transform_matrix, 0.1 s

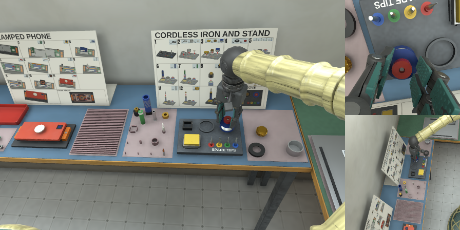R 757 -42 75, -1 1 -100, 3 100 1, 37. Camera 181 -227 755, 54 39 -74, 52 -85 -7
matrix: -1.000 0.026 -0.005 0.757 0.026 1.000 0.009 -0.042 0.005 0.009 -1.000 0.075; gripper: 0.037

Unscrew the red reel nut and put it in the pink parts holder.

matrix: -0.878 0.478 0.000 0.756 0.478 0.878 0.009 -0.042 0.005 0.008 -1.000 0.076
